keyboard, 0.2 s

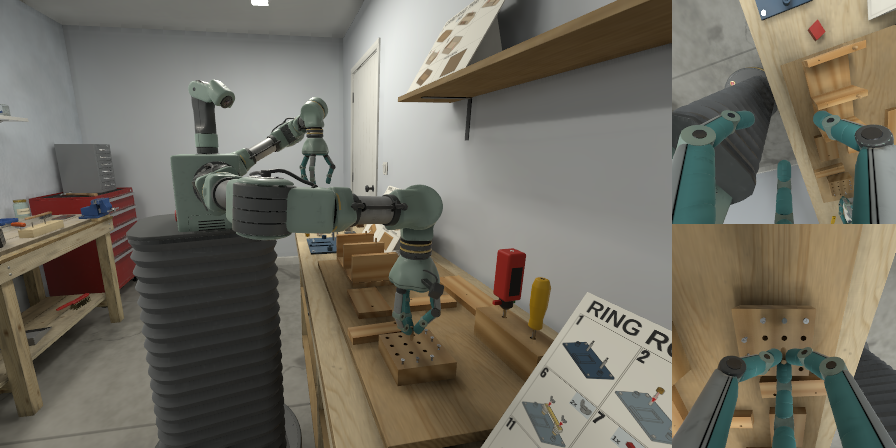R 149 347 592, 0 100 0, -94 0 33, 5, tips 0 -11 146, 9 6 147, -8 5 147. L -73 111 1176, 0 100 0, 93 0 38, 76, tips 0 46 147, 39 -23 147, -40 -23 146. Base. Camera 462, 0 22 97, 100 1 0

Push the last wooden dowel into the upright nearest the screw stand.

R> d1 r11 w42 x5 L> x1
